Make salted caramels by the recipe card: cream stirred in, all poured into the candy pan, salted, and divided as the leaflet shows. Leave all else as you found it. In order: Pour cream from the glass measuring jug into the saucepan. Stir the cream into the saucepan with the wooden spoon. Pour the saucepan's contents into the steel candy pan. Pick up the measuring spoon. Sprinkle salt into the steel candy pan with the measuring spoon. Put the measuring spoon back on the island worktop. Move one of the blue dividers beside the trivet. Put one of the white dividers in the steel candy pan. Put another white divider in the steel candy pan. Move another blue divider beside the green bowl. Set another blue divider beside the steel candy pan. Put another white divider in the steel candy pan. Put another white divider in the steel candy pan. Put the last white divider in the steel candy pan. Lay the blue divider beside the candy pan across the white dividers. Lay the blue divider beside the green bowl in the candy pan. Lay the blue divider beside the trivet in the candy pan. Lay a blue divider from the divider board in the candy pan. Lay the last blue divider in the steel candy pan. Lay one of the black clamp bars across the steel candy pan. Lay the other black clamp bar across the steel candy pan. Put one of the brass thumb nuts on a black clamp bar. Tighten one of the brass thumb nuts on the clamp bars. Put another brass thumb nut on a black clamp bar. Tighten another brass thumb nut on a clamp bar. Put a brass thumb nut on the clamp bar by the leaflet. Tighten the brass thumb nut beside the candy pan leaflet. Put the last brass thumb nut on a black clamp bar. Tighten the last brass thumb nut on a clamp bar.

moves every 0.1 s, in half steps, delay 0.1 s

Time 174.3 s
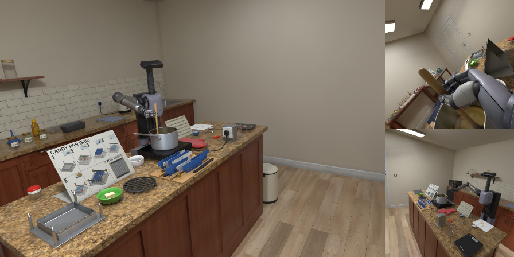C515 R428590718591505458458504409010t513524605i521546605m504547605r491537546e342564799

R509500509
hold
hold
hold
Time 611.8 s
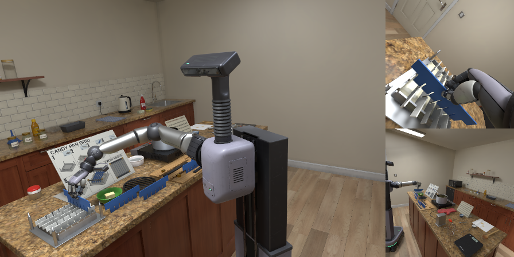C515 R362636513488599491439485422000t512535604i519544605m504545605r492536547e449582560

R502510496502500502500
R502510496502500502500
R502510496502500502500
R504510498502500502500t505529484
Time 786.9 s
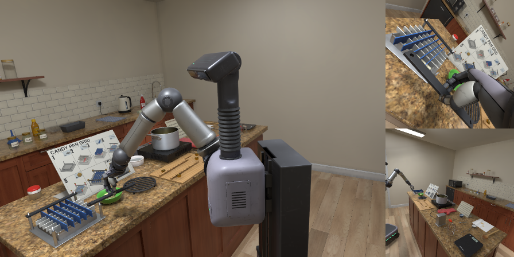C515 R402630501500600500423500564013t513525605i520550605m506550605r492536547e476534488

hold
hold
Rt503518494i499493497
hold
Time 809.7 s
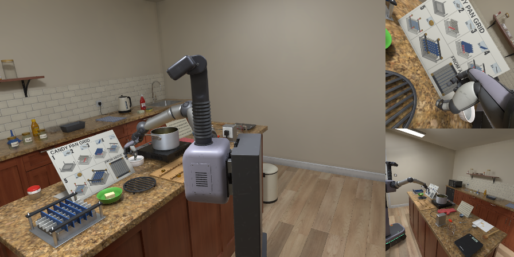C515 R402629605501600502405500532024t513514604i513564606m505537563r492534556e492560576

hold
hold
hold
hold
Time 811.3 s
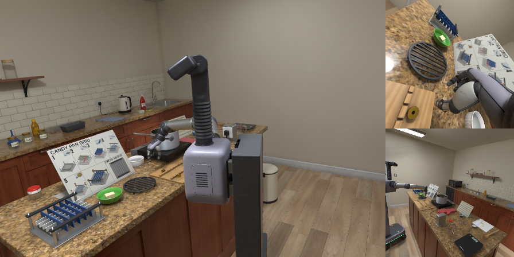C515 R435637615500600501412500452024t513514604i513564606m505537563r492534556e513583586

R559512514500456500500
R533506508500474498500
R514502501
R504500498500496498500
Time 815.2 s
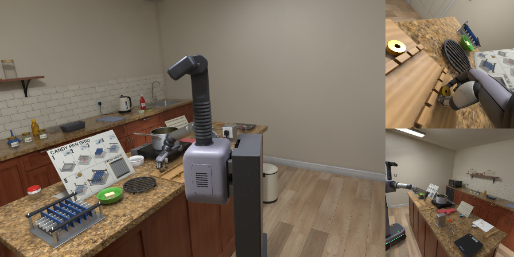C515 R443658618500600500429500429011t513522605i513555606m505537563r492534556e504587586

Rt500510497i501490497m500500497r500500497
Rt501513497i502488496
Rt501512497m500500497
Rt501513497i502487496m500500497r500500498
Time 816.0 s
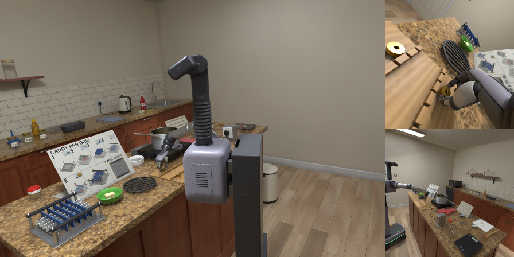C515 R443656618500600500429500429009t513523604i513553605m506537557r492534551e504587586

R500414496
R502406496
R502402498m500501498r500501498
R500396498
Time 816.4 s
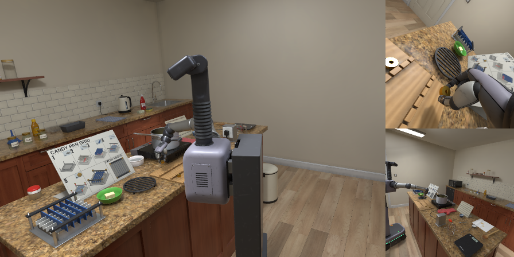C515 R443641618500600500429500429009t513523604i513553605m506537554r492534549e509583586

R500412496
R500446496
Rr500501499
hold
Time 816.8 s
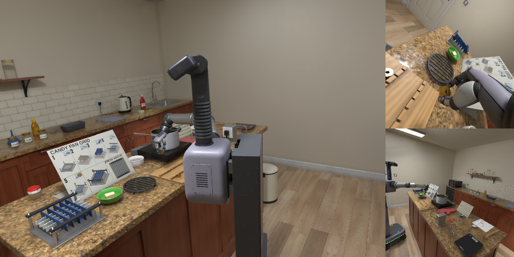C515 R443628618500600500429500429010t513523604i513553605m506538553r492535548e511580585

hold
B500501501
B499506509
B498517524
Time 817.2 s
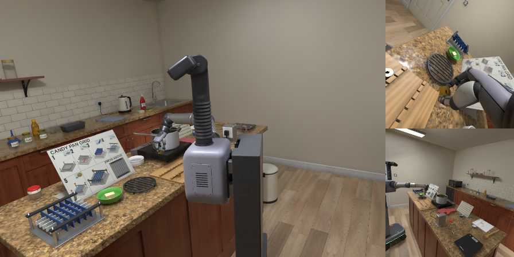C515 R443628617500600500430500429010t513523604i513553605m506538553r492536547e510580585

B497529541
B495538554
B494544563
B494547567
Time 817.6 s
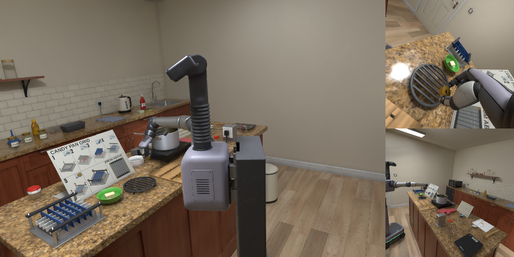C515 R422628593500600500440500420010t513523604i513553605m506538553r492536547e497580573

B494545566
B494540559
B495533548
R504498502 B497523533
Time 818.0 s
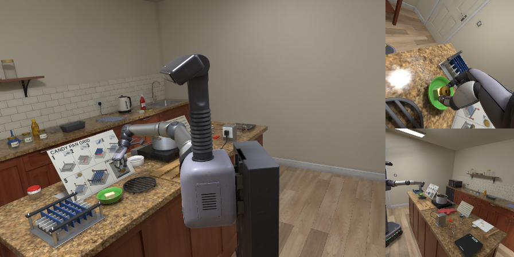C515 R399628554500600500456500410010t513523604i513553605m506538553r492536547e475580548

B499510515
hold
hold
hold
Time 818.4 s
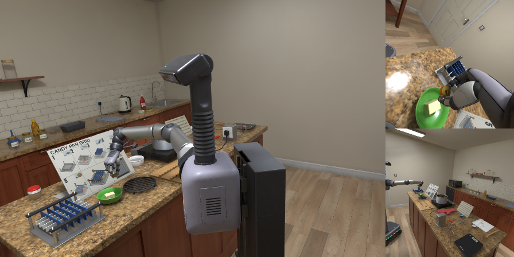C515 R396628546500600500460500409010t513523604i513553605m506538553r492536547e470579539

hold
hold
hold
hold
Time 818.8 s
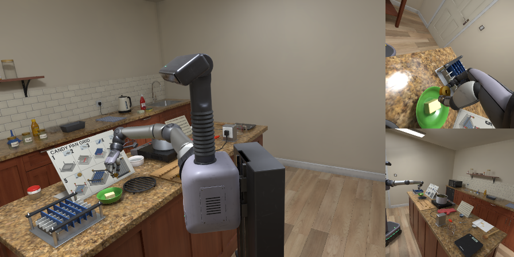C515 R396627546500600500460500409010t513523604i513553605m506538553r492536547e470579540

hold
hold
hold
R492504459500524500500
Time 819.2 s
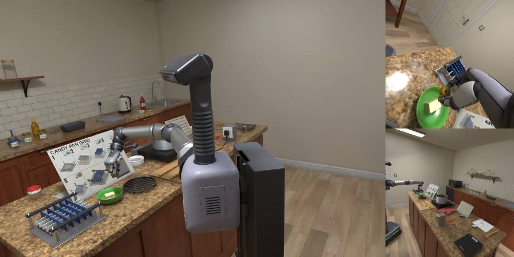C515 R396628546500600500460500409010t513523604i513553605m506538553r492536547e470580540

R480508421500546500500
R471512390500562500500
R468508384500564502500
R468508382500566502500
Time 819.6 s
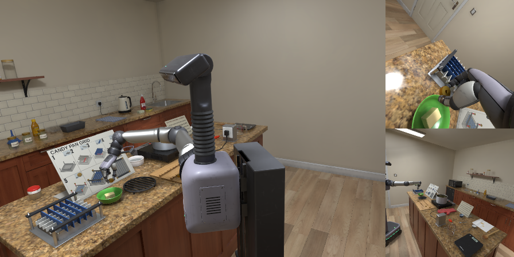C515 R392630533501600501436501423010t513523604i513553605m506538553r492536547e477584542

R470512388500564504500
R476522407498554504500e496506502
R483532432498538504500
R490532459498522502500
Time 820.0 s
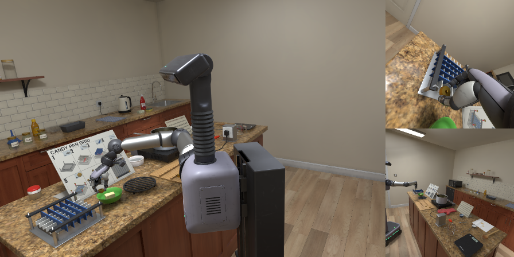C515 R387633514500600501413500451010t513523604i513553605m506538553r492536547e479587543

R494520477500512500500
hold
R501502494500502500500
hold
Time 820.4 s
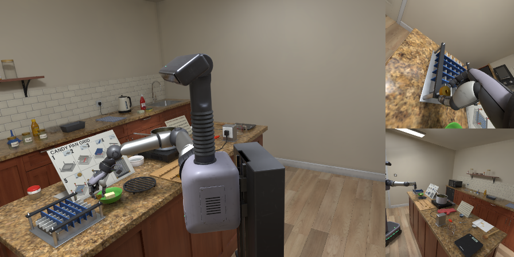C515 R386636511500600501409500458010t513523604i513553605m506538553r492536547e477586543

hold
hold
hold
hold
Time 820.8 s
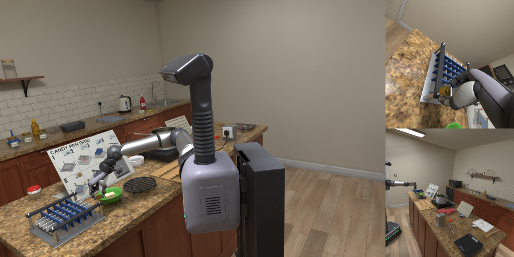C515 R386636510499600500409500458010t513523604i513553605m506538553r492536547e477586543

hold
hold
hold
hold
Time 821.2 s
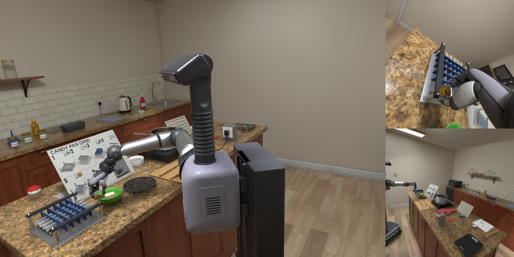C515 R386636510499600500409500458010t513523604i513553605m506538553r492536547e477586543

hold
hold
hold
R500500498
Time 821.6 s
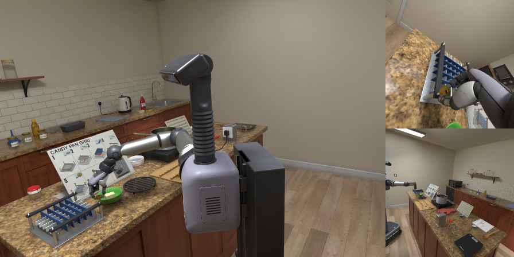C515 R386636510499600500409500458010t513523604i513553605m506538553r492536547e477586543

R498504500
R496506500
R496508500500502500500
R496506498
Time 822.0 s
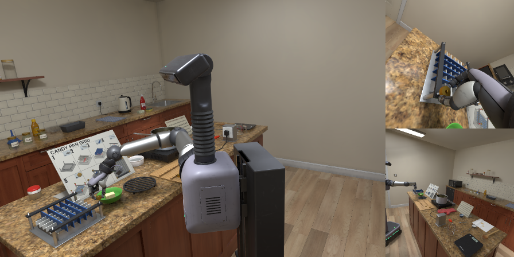C515 R385637511499600500409500458010t513523604i513553605m506538553r492536547e477585543

R498506498
R500506498
R502508498
R502508498
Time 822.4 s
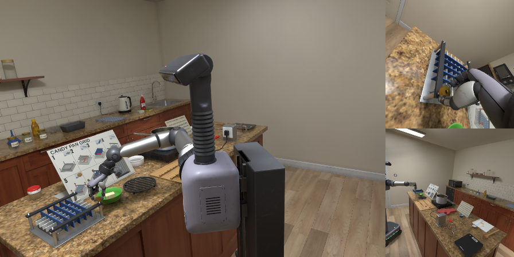C515 R385639511499600500409500459010t513523604i513553605m506538553r492536547e476585542

R500508498
R500510498
R500508498
R500506500
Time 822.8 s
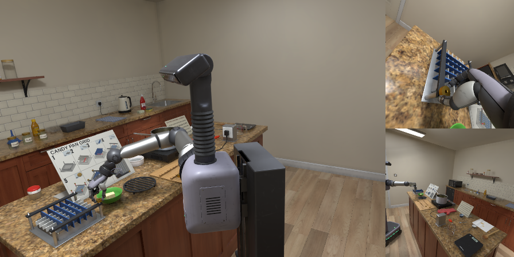C515 R385641511500600500409500459010t513523605i513553605m506538553r492536547e476585542

hold
hold
hold
hold
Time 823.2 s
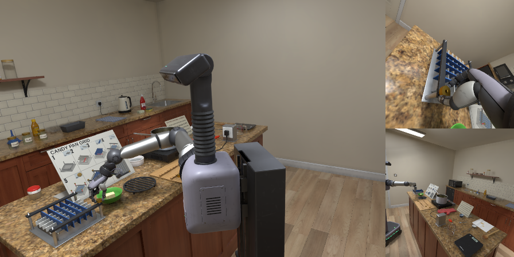C515 R385641511499600500409499459010t513523605i513553605m506538553r492536547e476585542

hold
hold
hold
R498500498
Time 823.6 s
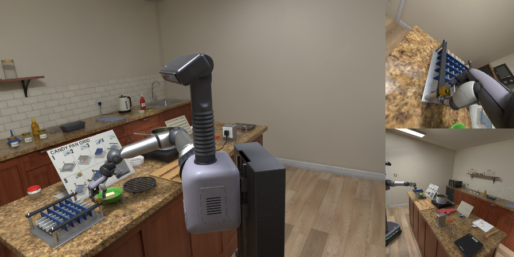C515 R385641511499600500409499459010t513523605i513553605m506538553r492536547e476585542

hold
hold
hold
Rt500512497i501491498
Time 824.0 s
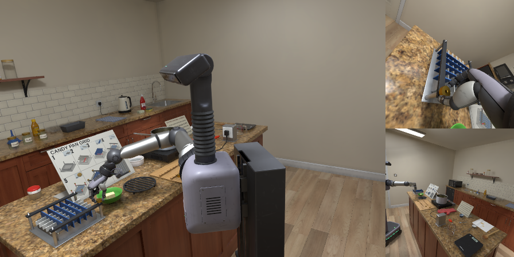C515 R385641511499600500409500459010t513523605i513553605m506538553r492536547e476585542

R500500500t500505499i500496499
Rt500499500i500501500
Rt500498500i500502500
Rt500497500i500503500
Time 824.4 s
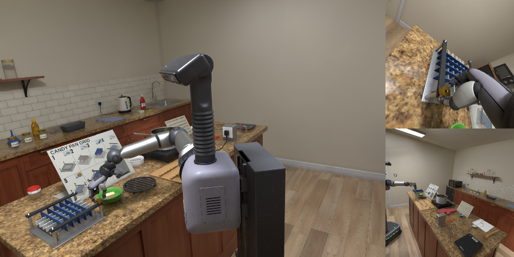C515 R385641511499600500409500459012t513521605i513554605m506538553r492536547e476585542

Rt500496500i500504500
Rt500490500i500510500m500499504r500499503
Rt500484500i500518500m500500505r500498505
Rt499478500i500524500m500500505r500498505
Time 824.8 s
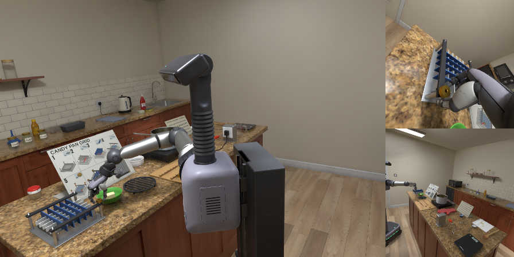C515 R385641511500600500409500459023t513514605i513562605m506537555r492535548e476585542

Rm500500505r500499505
Rm500499504r500500504
Rm500499503
hold
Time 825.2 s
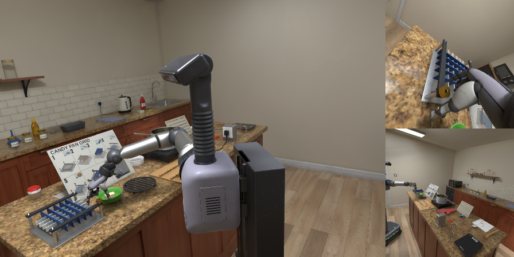C515 R385641511500600500409500459052t512495605i513583605m506537561r492534555e476585542

Rm500500501
hold
R502500498
R504500498
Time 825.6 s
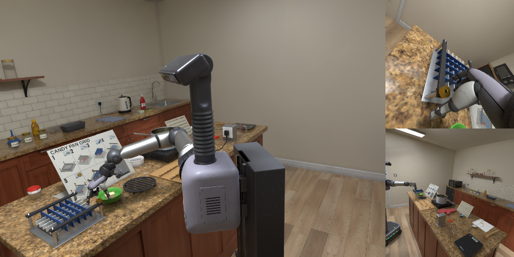C515 R385641511500600500409500459053t512495605i513583605m506536562r492534555e476585542

R508500501
R508498501
R508496501
R508496501
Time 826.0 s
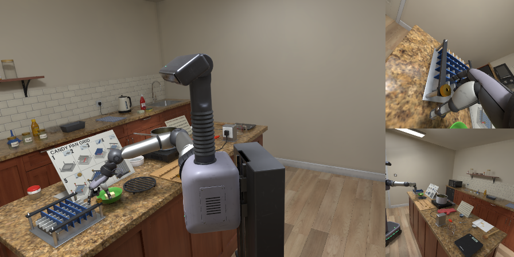C515 R386641511499600500409499459053t512495605i513583605m506536562r492534555e477586543

R508496501
R508496501
R508496501
R508496499
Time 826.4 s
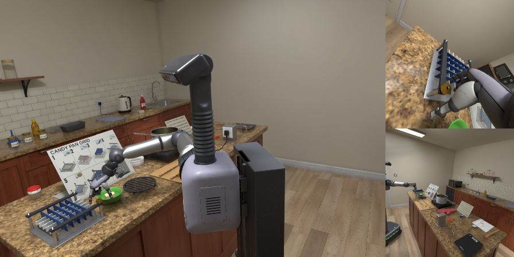C515 R387640512499600500409500459053t512495605i513583605m506536562r492534555e479589543

R508496499
R508496501
R508496501
R508496501
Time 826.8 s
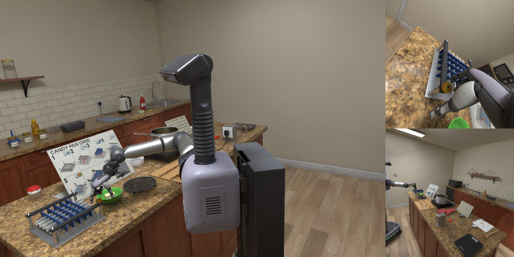C515 R389640512500600500409500459053t512495605i513583605m506536562r492534555e480591544

R508496501
R508496501
R508498501
R508498499
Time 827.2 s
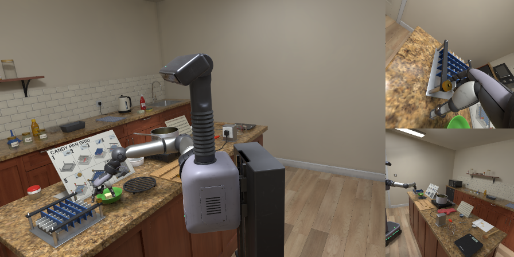C515 R390639513499600500409499459053t512495605i513583605m506536562r492534555e482594544

R508498499
R510496501
R509498507
R509498511
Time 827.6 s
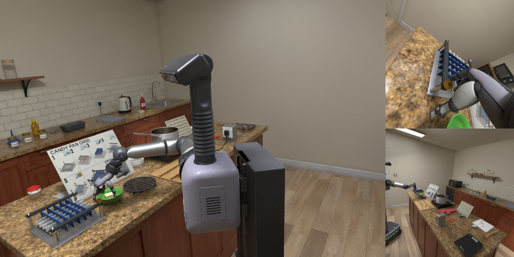C515 R392639513499600500409500459053t512495605i513583605m506536562r492534555e483596544

R505500511
R503498510
R501498510i499497501e500498500
R503498512i499495501e500498500
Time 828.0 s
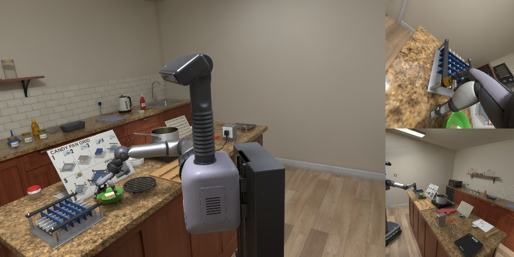C515 R392639515499600500409499458055t512495605i513587604m506536562r492534555e485599544

R505500511
R505500509i499494502
R508500505
R508498505i500494502
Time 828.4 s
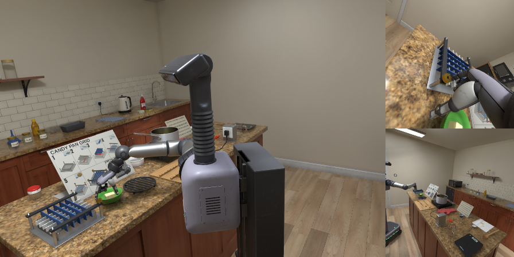C515 R393639517499600500409499459054t512495605i512586605m506536562r492534555e486599544

R510500503
R510500503
R512500499i501494501
R512498497i502495501
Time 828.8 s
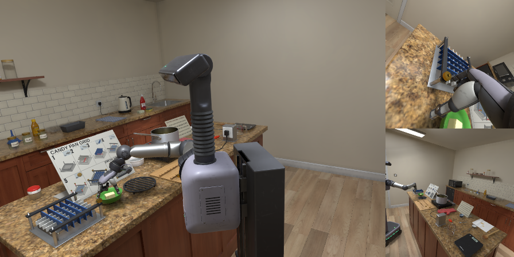C515 R394639518499600500409499459053t512495605i511583605m506536562r492534555e487601544

R513498495
R511498493i503497500
R511498491i503498500
R511498489i503500500
